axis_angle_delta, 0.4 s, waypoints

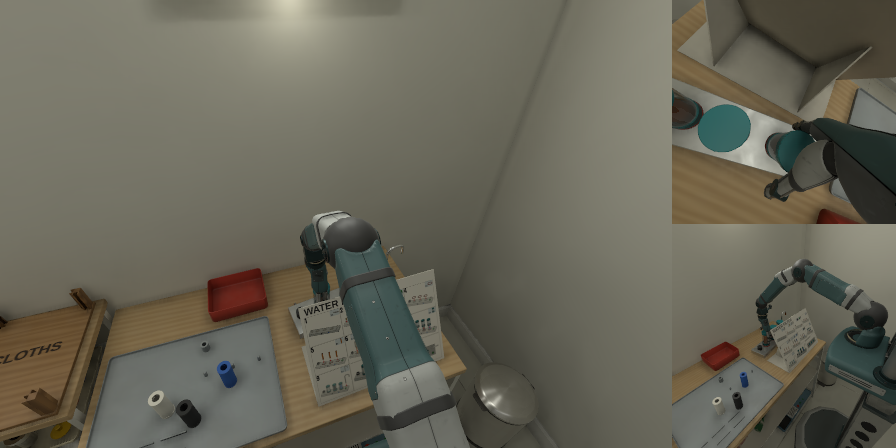R 686 -23 135, 58 -15 -80, -77 20 -60, 96, tips 12 23 127, 25 134 108, 4 145 109. Base. Camera 22 146 940, 74 -25 -62, -32 -95 0

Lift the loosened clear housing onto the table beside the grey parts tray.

position: -1.6 -1.9 0.9; rotation: 0.00 0.00 -1.00 44.2; thumb: 0.0 -0.1 0.0; index: 0.0 0.2 -0.2; middle: 0.0 0.0 0.0
base: 0.0 0.0 0.0
